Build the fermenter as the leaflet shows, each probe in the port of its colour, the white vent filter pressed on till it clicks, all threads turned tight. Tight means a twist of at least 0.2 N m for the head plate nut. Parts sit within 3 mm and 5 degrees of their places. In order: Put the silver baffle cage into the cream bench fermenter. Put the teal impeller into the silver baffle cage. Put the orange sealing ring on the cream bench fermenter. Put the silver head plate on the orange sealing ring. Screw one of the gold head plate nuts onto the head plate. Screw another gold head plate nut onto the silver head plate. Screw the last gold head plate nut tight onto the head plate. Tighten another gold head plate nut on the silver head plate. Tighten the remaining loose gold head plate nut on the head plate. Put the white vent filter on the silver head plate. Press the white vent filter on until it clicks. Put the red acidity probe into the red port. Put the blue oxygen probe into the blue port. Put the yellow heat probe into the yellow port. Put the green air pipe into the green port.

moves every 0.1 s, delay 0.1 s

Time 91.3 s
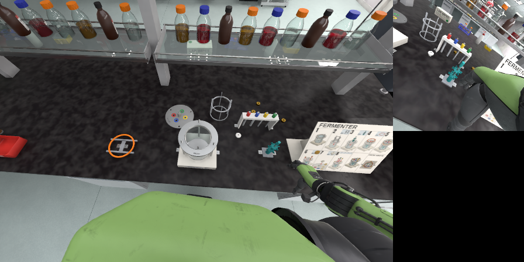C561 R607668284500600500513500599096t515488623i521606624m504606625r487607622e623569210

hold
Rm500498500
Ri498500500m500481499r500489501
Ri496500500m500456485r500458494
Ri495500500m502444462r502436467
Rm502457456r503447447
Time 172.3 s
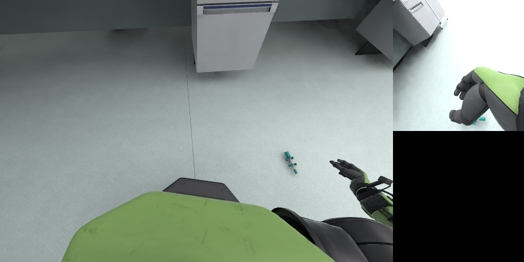C561 R659663300471548583593536511031t515524624i524570625m506570625r490540566e616587210

hold
hold
hold
hold
R500502500
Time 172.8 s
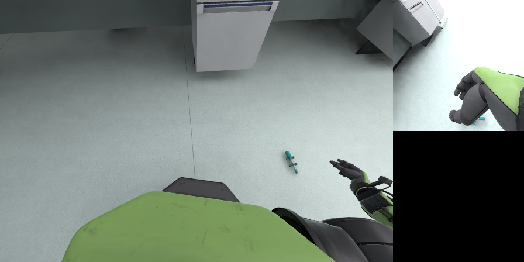C561 R659663300471548583593536511031t515524624i524570625m506570625r490540566e616587210

R500506500e500507500
R500513500e500512500
R500519500e501519500
R500523500e499524500
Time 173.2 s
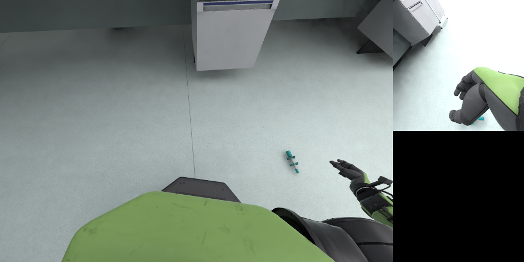C561 R659663300471548583593536511031t515524624i524570625m506570625r490540566e616587210

R500527500e497529500
R500529500e496531500
R500528501e497529500
R500526501e498527500
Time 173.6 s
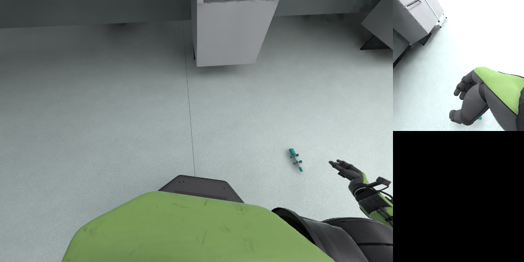C561 R659664299472548583593535511031t515524624i524570625m506570625r490540566e615588210

R500525501e499525500
R500524501e500524500
R501525501e499525500
R501524500e500524500
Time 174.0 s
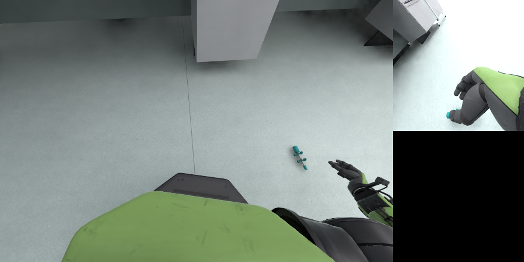C561 R659664300472548583593535511031t515524624i524570625m506570625r490540566e615588210

R501525500e499525500
R500523501e500523500
R500525501e499525500
R500523501e500523500
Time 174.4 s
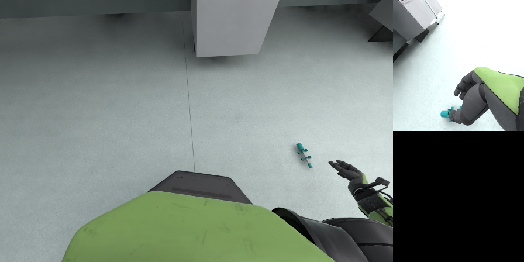C561 R659664299472548583593535511031t515524624i524570625m506570625r490540566e615588210

R501524500e500524500
R501523501e500523500
R500522500e502521500
R500516501e503515500
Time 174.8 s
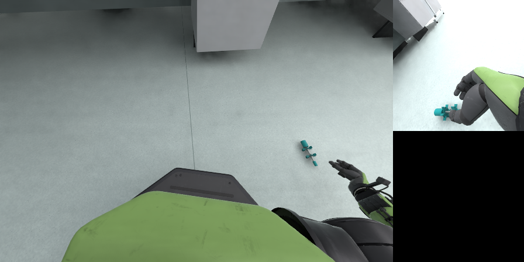C561 R659664300472548583593535511031t515524624i524570625m506570625r490540566e615588210

R500509500e502508500
Re501503500
hold
hold
R500507502501500497500
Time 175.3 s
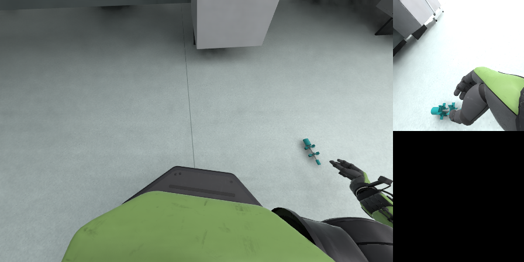C561 R659663300471548583593536511031t515524624i524570625m506570625r490540566e616587210

R499514504501500494500
R498524507502501492500
R498529510502501491500
R498531511502501492500
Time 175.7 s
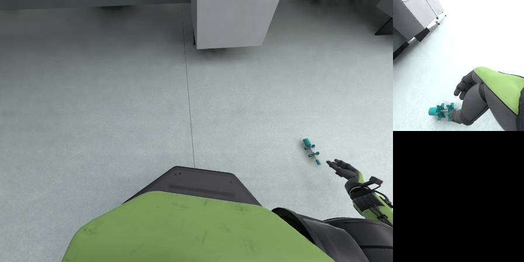C561 R659668301475549583595529512031t515524624i524570625m506570625r490540566e612595211

R499526510502500494500
R499520507501500495500
R499516505
R500514503500500497500
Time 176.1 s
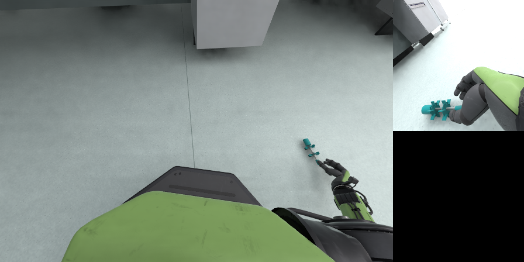C561 R659678305479549585597520512031t515524624i524570625m506570625r490540566e603608219

R500513503500500497500
R500508502
hold
R500500500
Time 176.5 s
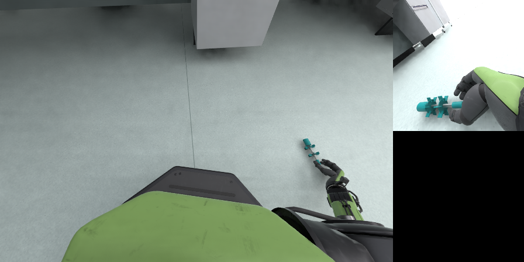C561 R658683306481549585598516512031t515524624i524570625m506570625r490540566e600612224

hold
R500500500
R500503500500499499500
R500505500500499498500
R500505500
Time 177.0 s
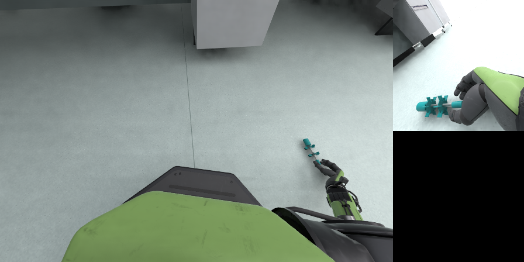C561 R658684306482549585598516512031t515524624i524570625m506570625r490540566e600613225

hold
hold
hold
Rt500504500i500496500m500496500
Ri500495500m500495500
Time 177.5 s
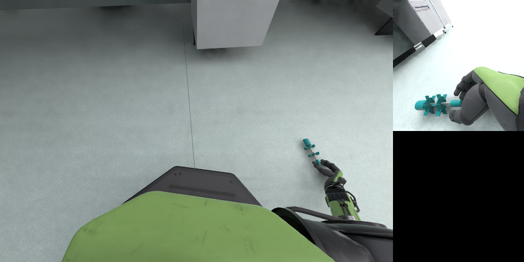C561 R658685306482550585598514513031t515524624i524570625m506570625r490540566e599613226

Rt500504500
Rt500504500i500495500m500495500
Ri500495500m500495500
Rt500503500i500495500m500495500
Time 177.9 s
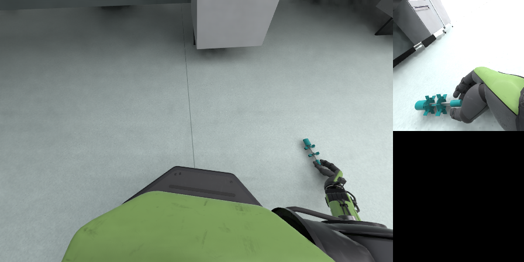C561 R658685306482550585598515513020t515529624i524564625m506564625r490540566e599613226

Rt500503500i500495500m500495500
Rt500504500i500495500m500495500
Ri500495500m500495500
Rt500504500i500495500m500495500
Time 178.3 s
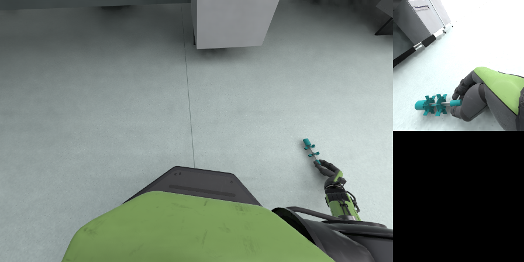C561 R658685306482550585598515513011t515532624i524558626m506558625r490540566e599613226

Rt500499500i500500499m500495500
Rm500495500
Rt500508497i499495498m500498498r500500499
Rt501517495i498492498m499496497r500500497
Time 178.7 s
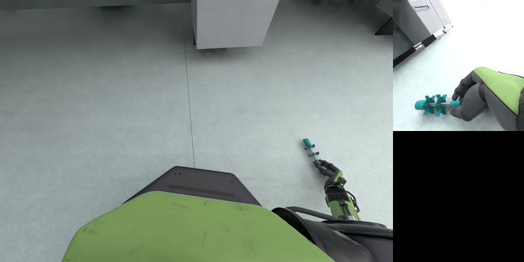C561 R658685306482550585598515513009t516531625i524557625m506553626r490540566e599613226

Rt500513497i499493499m500499498
Rt501513497i499493498m500496498r500500497
Ri498491497r500500497
Rt502513496m499495497
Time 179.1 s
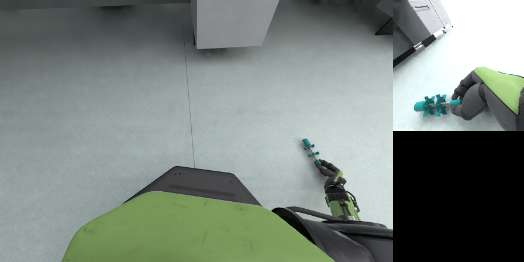C561 R658685306482550585598514512006t515534624i524557626m507554625r490540563e599613226

Rm499494497r500500497
R500499500i498490496r500501497
R500497500499500500500t502514495
R501494500497500499500r500501497
R500492500494499498500t502515495r500501498
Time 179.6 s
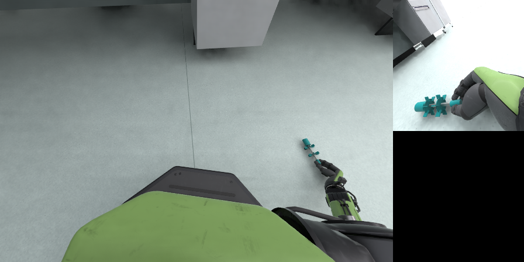C561 R658684306482550584598515512006t515534624i524556626m506553625r490541558e599613226

R500490501492499497500
R499488502491499495500i498490496r500501499
R499487503490499494500t502517494i497489496m500494497r500501499
R498487504489499493500r500501499
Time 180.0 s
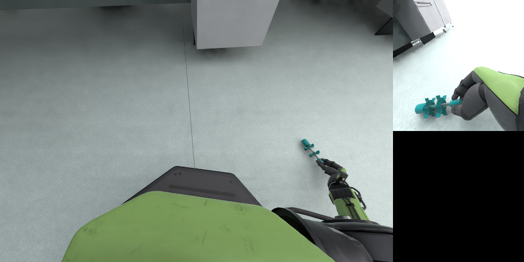C561 R659680307484560578599510512005t515534624i524556625m506553625r490542556e602610221

R498488504489499492500
R498489504489498491500i498488495
R499488505490497491500
R498487506490497491500t502514496i498489496m499496498
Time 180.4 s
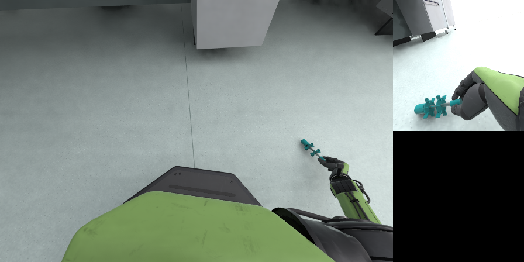C561 R658676308491573567599501513005t515535624i524556626m506553625r490543556e605606218

R498487506490497491500t502514495
R498487506490496491500
R498488507490496491500t503515495
R498488508490496491500
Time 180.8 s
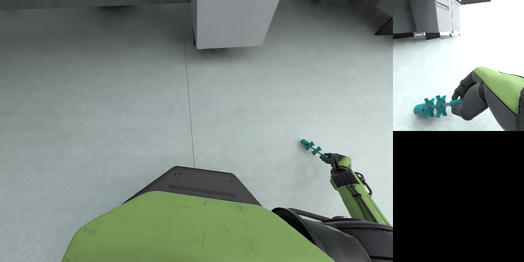C561 R658671310498583556598490518005t515535624i524557626m506553625r490543556e608603217

R498489508491495491500
R498489508491495491500t502515495i497488495m500495497
R498489509491495491500t502516495i497487495
R498490509491495491500
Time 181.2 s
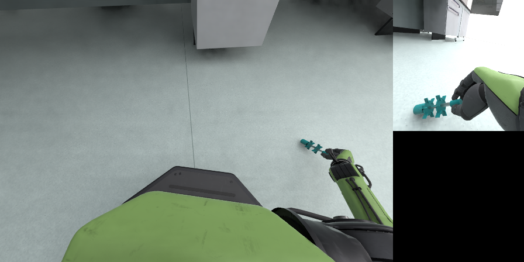C561 R657667313506589545595481526005t515535624i523557626m506553625r490543556e608603219

R498491508491495492500
R498492508492495493500t503517494
R498494507494496494500
R498496505495497496500
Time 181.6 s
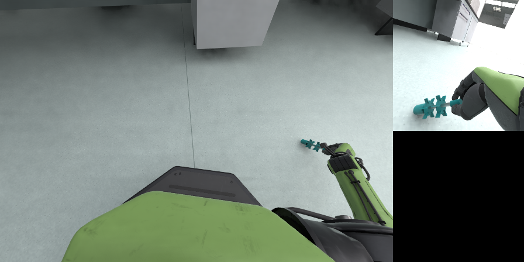C561 R657664316513593535590474536005t515535624i523557626m506553625r490543556e608603222

R499497504496498497500
hold
hold
hold
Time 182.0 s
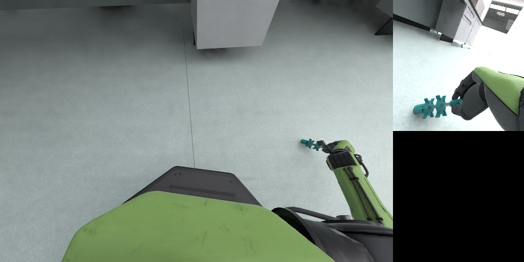C561 R657663317515594531588473539005t515535624i523557626m506554625r490543556e608604224

R500499501499498499500
R499498503497497497500
R499496506495496496500
R498495507494495495500t502516494i497486494
R498494509492494494500
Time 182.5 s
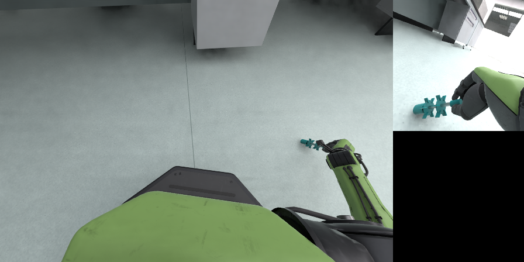C561 R656662318517594528586472543005t515535624i523557626m506554625r490543556e608605224

R498493511491493493500
R498493513490493492500
R498493513488493492500
R498494514487493493500
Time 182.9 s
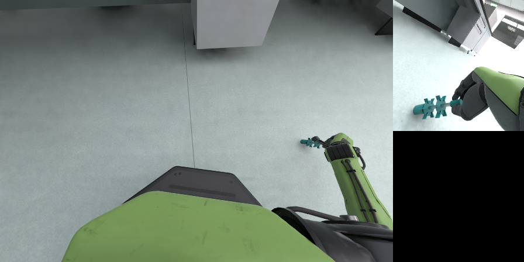C561 R656660322524595518578470554005t515535624i523556626m506553625r490543556e606607229

R499495515487493494500
R498496515487493495500
R497496515487493495500
R497496515487492496500
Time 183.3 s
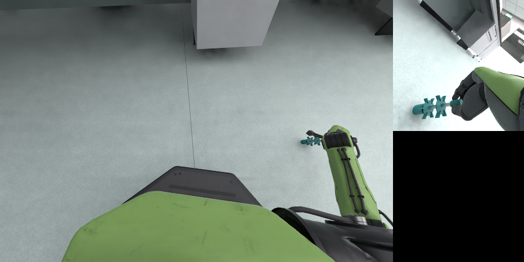C561 R655658327531595504570474567005t515535624i523556626m506553625r490543556e603610238

R496496516488491496500
R496496516489491496500t503516495i498486494m500496498
R496497516489490496500
R497499513490491497500
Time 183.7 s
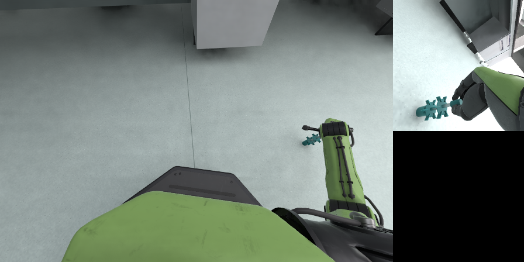C561 R654656333537592491560483578005t515535624i523556626m506553624r490543556e600612247

R497500510491492498500
R498499509494494498500
R499496509496496498500
R500489508497498499500
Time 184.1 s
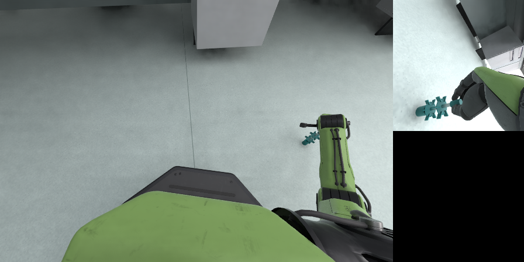C561 R653656338542590484550492586005t515534624i524556625m506553625r490543556e597612254

R500483508
R499482506499501500500
R499485504
R499490502
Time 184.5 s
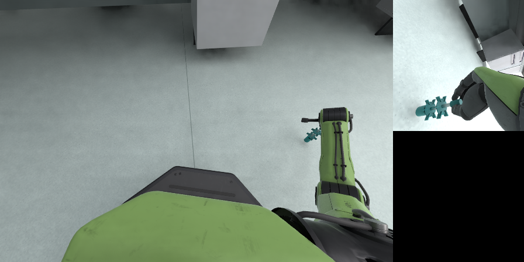C561 R653651341543589482549494587005t515534624i524556625m506553625r490543556e597611258

hold
hold
hold
R500499499
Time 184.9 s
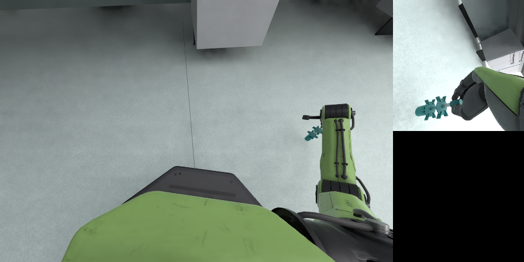C561 R653648341543589482549494587005t515534624i524556625m506553625r490543556e598610259

R500497499
R500493500500500500500t504516494i497486494m500497499e500494501
R500489500e500489501
R500485500e500485501
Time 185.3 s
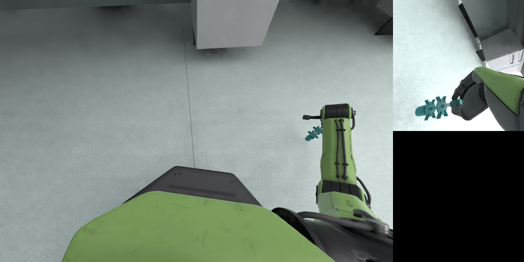C561 R652648341543588482550494587005t515534624i524556625m506553625r490543556e598610259

R500484500e500483500
R500480500e500480501
R500476500e500478501
R500473500e501477501
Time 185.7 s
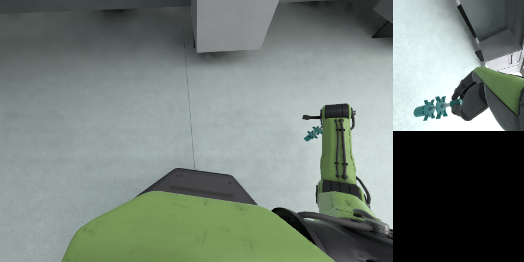C561 R653648341543589482549494587005t515535624i524556625m506554625r490543556e598610259

R500471500e501476501
R500473500e501476501
R500475499e500476500
R500476499e500476500
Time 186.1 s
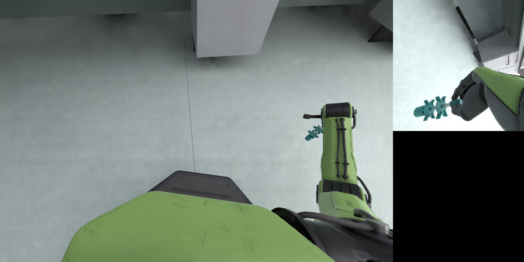C561 R653646341543588482550494587005t515535624i524556625m506554625r490543556e598610259

R500474500e500476501
R500475500e500476501
R500476500e500476501
R500477499e500477500
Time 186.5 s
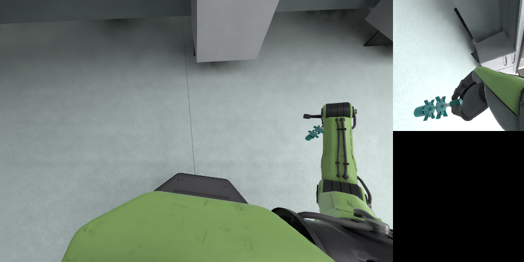C561 R653646341543588482550494587005t515535624i524556625m506554625r490543556e598610259

R500476500e500476501
R500475500e500476501
R500474500e500476501
R500474500e500476500
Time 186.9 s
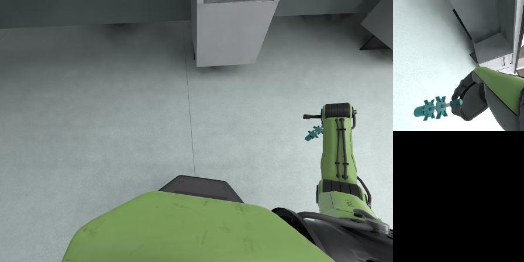C561 R653647341543588482550494587005t515535624i524556625m506554625r490543556e598610259

R500474500t505516495e500476500
R500475500e500476500
R500476499e500477500
R500476499e500476500
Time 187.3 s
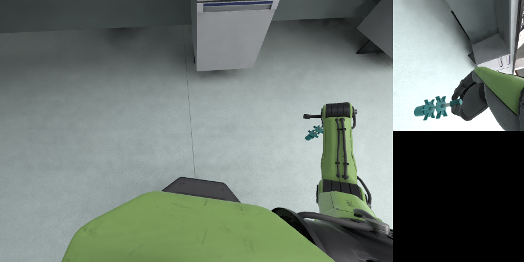C561 R653646341543588482550494587005t516534624i524556625m506553625r490543556e598610259

R500475500e500476501
R500474500e500476501
R500475500e500476501
R500475499e500476500
